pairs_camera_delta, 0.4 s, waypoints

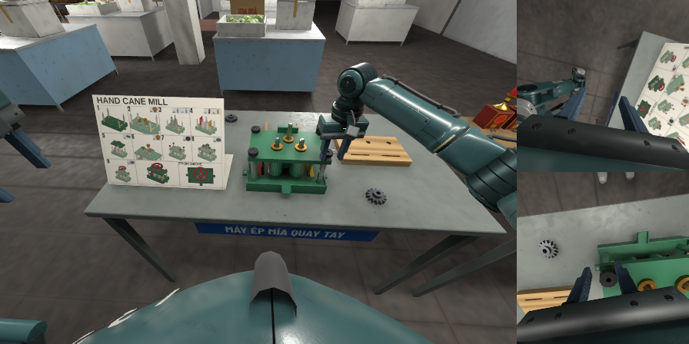R 211 -47 571, 0 71 71, -100 4 -4, 41. L -367 8 306, -1 70 71, 3 -71 70, 60. Base. Head 3 46. Camera 1343, 0 -70 -72

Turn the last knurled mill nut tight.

R: position x=+7 y=-26 z=+25 rotation rx=+0.2 ry=+0.4 rz=+0.1 grip=-1 | L: position x=+0 y=+0 z=+0
